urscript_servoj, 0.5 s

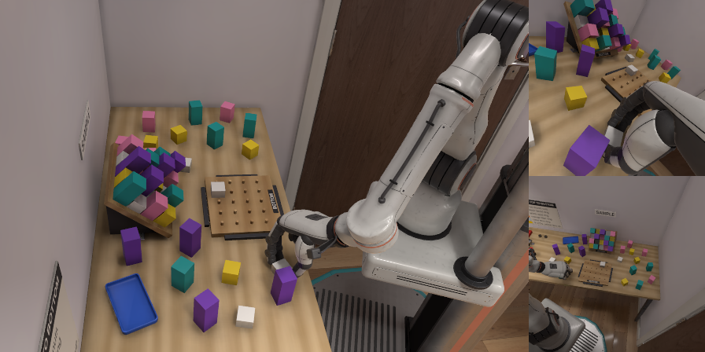R joints -60 6 140 -71 61 134, 375 234 28, 15 9 -98, 70 -71 4, 34, tips 21 36 177, 34 91 179, 9 91 178, -14 57 94, -30 55 84. Torso joints 457. Base. Camera 381 932 892, 8 -75 -66, -97 -20 12
servoj([-1.0419, 0.0991, 2.4499, -1.2405, 1.0627, 2.3384])
rq_move(192)
set_thumb([0.021, 0.036, 0.177])
set_index([0.034, 0.091, 0.179])
set_middle([0.009, 0.091, 0.178])
set_ring([-0.014, 0.057, 0.094])
set_little([-0.030, 0.055, 0.084])
set_torso([0.457])
set_base([0.000, 0.000, 0.0000])

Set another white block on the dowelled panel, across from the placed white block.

servoj([-1.0416, 0.0874, 2.4488, -1.2353, 1.0718, 2.3221])
rq_move(227)
set_thumb([0.024, 0.071, 0.166])
set_index([0.031, 0.073, 0.173])
set_middle([0.008, 0.076, 0.171])
set_ring([-0.014, 0.057, 0.086])
set_little([-0.029, 0.056, 0.077])
set_base([0.000, 0.000, 0.0001])
